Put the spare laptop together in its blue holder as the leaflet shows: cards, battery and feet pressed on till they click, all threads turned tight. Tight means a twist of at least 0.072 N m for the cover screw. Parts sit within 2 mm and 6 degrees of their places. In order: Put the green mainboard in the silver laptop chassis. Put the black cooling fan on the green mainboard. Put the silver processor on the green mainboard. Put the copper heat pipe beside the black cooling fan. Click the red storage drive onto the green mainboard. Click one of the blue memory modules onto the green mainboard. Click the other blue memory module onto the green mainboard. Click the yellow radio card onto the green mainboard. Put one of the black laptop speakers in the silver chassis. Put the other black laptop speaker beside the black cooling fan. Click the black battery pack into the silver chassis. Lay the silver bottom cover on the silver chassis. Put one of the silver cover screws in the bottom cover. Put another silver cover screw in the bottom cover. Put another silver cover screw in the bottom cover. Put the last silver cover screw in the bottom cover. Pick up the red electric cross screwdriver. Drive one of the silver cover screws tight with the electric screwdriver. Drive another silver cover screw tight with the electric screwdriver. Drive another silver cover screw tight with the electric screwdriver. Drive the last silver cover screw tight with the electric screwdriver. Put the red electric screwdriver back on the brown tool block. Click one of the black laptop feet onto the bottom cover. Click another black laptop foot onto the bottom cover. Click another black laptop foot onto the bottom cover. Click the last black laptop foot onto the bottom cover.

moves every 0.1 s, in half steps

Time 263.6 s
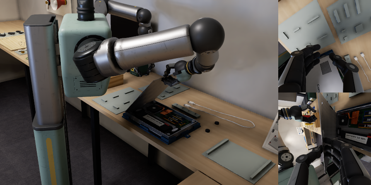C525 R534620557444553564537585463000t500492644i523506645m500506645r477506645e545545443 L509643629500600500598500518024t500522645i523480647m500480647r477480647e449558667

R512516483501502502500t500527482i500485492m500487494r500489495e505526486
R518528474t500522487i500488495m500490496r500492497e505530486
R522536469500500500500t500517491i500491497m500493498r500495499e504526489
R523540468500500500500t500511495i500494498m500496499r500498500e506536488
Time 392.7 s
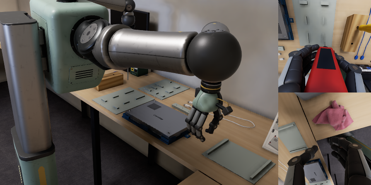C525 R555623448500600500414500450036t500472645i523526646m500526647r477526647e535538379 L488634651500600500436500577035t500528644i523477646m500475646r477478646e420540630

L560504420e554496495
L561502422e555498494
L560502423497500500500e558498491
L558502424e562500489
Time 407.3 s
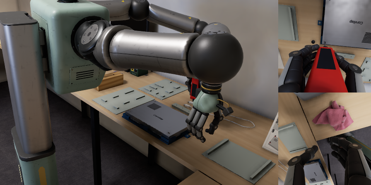C525 R555623447500600500414500450036t500472645i523526646m500526647r477526647e535539379 L570642557501600499431502572035t500528644i523477646m500475646r477479646e499547572

L497502500
L496502501
L496504501
L496504501
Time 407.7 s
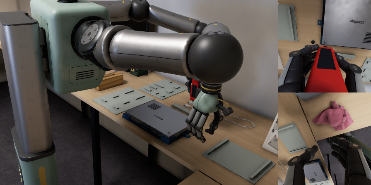C525 R555623447500600500414500450036t500472645i523526646m500526647r477526647e535539379 L570644557501600499431502572035t500528644i523477646m500475646r477479646e499548571

L494504499
L496504501
L496506501
hold
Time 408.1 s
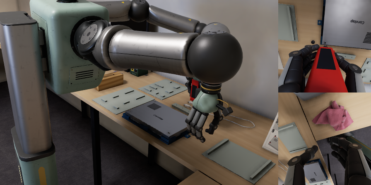C525 R555623447500600500414500450036t500472645i523526646m500526647r477526647e535538379 L570644557501600499431502572035t500528644i523477646m500475646r477479646e499548571

L496508501
hold
hold
hold
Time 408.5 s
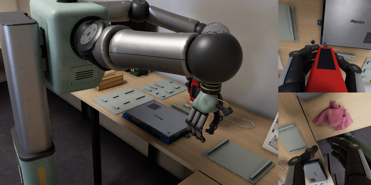C525 R555623447500600500414500450036t500472645i523526646m500526647r477526647e535538379 L570644557501600499431502572035t500528644i523477646m500475645r477479646e500549571

hold
hold
L496508501
hold
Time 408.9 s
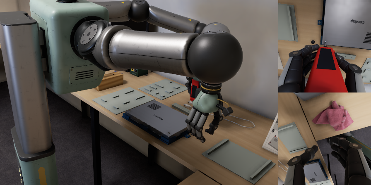C525 R555623447500600500414500450036t500472645i523526646m500526647r477526647e535538379 L570644557501600499431502572035t500528644i523477646m500475645r477479646e500549571

hold
hold
L494508499
hold
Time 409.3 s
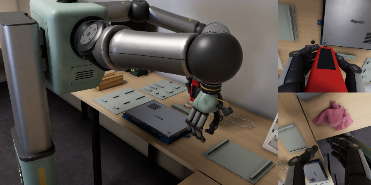C525 R555623447500600500414500450036t500472645i523526646m500526647r477526647e535538379 L570644557501600499431502572035t500528644i523477646m500475645r477479646e500549571

L496510501
hold
hold
hold
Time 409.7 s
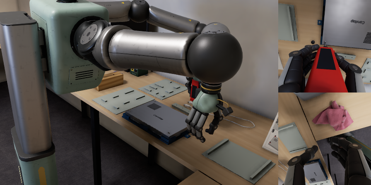C525 R555623447500600500414500450036t500472645i523526646m500526647r477526647e535538379 L570644557501600499430502572035t500528644i523477646m500475645r477479646e500549571

hold
hold
L494510499
hold
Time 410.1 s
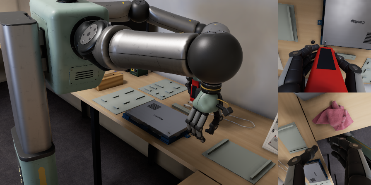C525 R555623447500600500414500450036t500472645i523526646m500526647r477526647e535538379 L570644557501600499430502572035t500528644i523477646m500475645r477479646e500549571

hold
L496510501
hold
hold
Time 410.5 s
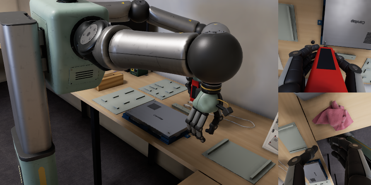C525 R555623447500600500414500450036t500472645i523526646m500526647r477526647e535538379 L570644557501600499430502572035t500528644i523477646m500475645r477479646e500549570

hold
L496510501
hold
hold
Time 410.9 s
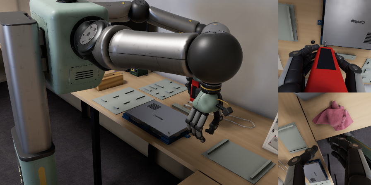C525 R555623447500600500414500450036t500472645i523526646m500526647r477526647e535538379 L570645557501600499430502572035t500528644i523477646m500475645r477479646e500549570

L494510499
hold
L496510501
hold
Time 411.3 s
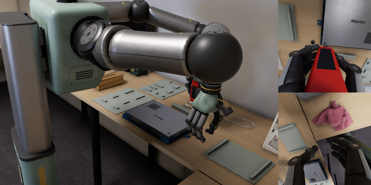C525 R555623447500600500414500450036t500472645i523526646m500526647r477526647e535538379 L570645557501600499430502572035t500528644i523477646m500475645r477479646e500549570

hold
hold
hold
hold
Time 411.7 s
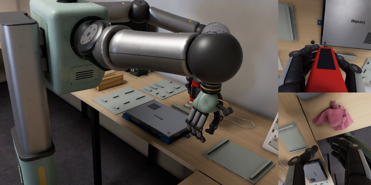C525 R555623447500600500414500450036t500472645i523526646m500526647r477526647e535538379 L570645557501600499430502572035t500528644i523477646m500475645r477479646e500549570

hold
hold
hold
hold
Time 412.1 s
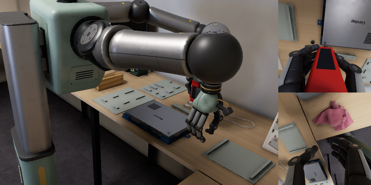C525 R555623447500600500414500450036t500472645i523526646m500526647r477526647e535538379 L570645557501600499430502571035t500528644i523477646m500475645r477479646e500549570

L494508499
hold
L494508499500504500500
hold
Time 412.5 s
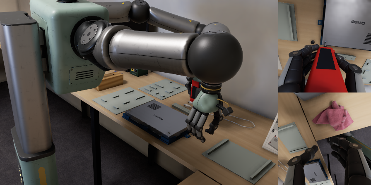C525 R555623447500600500414500450036t500472645i523526646m500526647r477526647e535538379 L570645557501600499429502571035t500528644i523477646m500475645r477479646e500550570

hold
hold
hold
Lt500463483i500521493m500526488
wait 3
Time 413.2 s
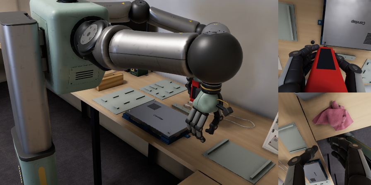C525 R555623447500600500414500450036t500472645i523526646m500526647r477526647e535538379 L570645557501600499430501571035t500528644i523477646m500475645r477479646e500550570

hold
hold
hold
L494504499
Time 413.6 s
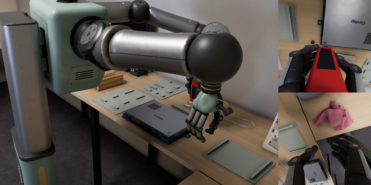C525 R555623447500600500414500450036t500472645i523526646m500526647r477526647e535538379 L570645557501600499430502571035t500528644i523477646m500475645r477479646e500550570

L494502499
L496498501500500500500
L496496501500496500500
L494496499500492500500
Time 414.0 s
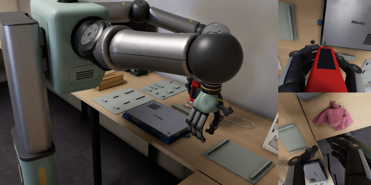C525 R555623447500600500414500450036t500472645i523526646m500526647r477526647e535539379 L570645557501600499428501569035t500528645i523477646m500475645r477479646e500549570

L494496499499492498500
L496494501
L496492501500498500500
L496490501
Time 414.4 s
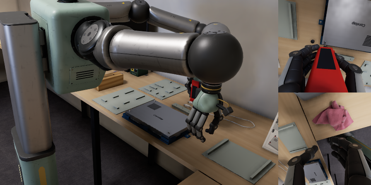C525 R555623447500600500414500450036t500472645i523526646m500526647r477526647e535539379 L570644557501600499426501567035t500528645i523477646m500475645r477479646e499549571

L494490499
L494490499
L496490501
L497490502
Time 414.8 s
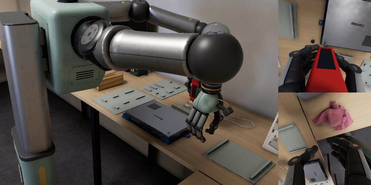C525 R555623447500600500414500450036t500472645i523526646m500526647r477526647e535539379 L570643557501600499426501567035t500528645i523477646m500475645r477479646e499549571

hold
hold
hold
L494484499
L492472496
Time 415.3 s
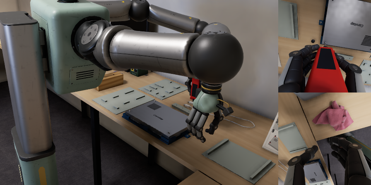C525 R555623447500600500414500450036t500472645i523526646m500526647r477526647e535539379 L570642556501600499426501567035t500528645i523477646m500475645r477479646e499548571

L473464480e492470516
L450466460e484460532
L435476446e484470532
L427488439e484480529
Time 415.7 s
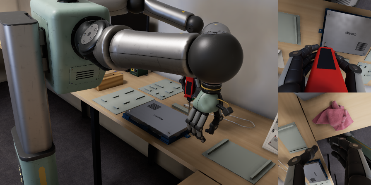C525 R555623447500600500414500450036t500472645i523526646m500526647r477526647e535539379 L560636547501600499426501567035t500528645i523477646m500475645r477479646e496541578

L425496436e489476516
L425498433e492478509
L427504435e496496505
L428510437e501510502
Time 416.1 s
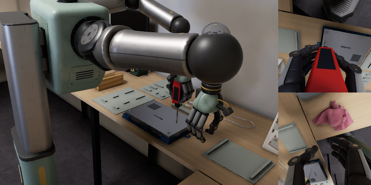C525 R555623447500600500414500450036t500472645i523526646m500526647r477526647e535539379 L544637533501600499426501567035t500528645i523477646m500475645r477479646e494537582

L443510453e503510498
L458508467e504506495
L477502482
L491498494
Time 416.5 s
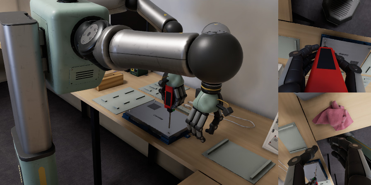C525 R555623447500600500414500450036t500472645i523526646m500526647r477526647e535538379 L537638526501600499426501567035t500528645i523477646m500475645r477479646e494538581

hold
hold
hold
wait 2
L500496500
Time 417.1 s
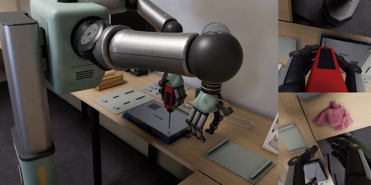C525 R555623447500600500414500450036t500472645i523526646m500526647r477526647e535538379 L537638526501600499426501567035t500528645i523477646m500475645r477479646e494538581

hold
hold
hold
L497506502
L500512503
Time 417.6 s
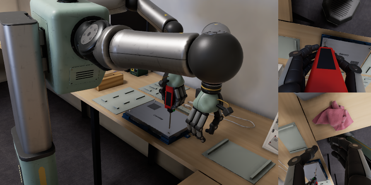C525 R555623447500600500414500450036t500472645i523526646m500526647r477526647e535538379 L537639526501600499426501567035t500528645i523477646m500475645r477479646e494539581

L500512503
L498506501
L497502500
hold
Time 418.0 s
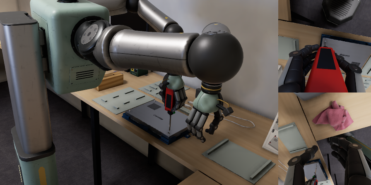C525 R555623447500600500414500450036t500472645i523526646m500526647r477526647e535538379 L538642527501600499426501567035t500528645i523477646m500475645r477479646e495540581

hold
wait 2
L494498499
L492498499
hold
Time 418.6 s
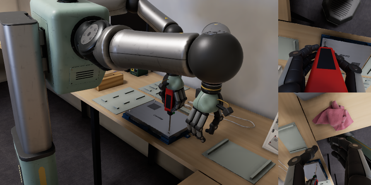C525 R555623447500600500414500450036t500472645i523526646m500526647r477526647e535538379 L537642526501600499426501567035t500528645i523477646m500475645r477479646e495541581

hold
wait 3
L496498501
L497502502
L498504501
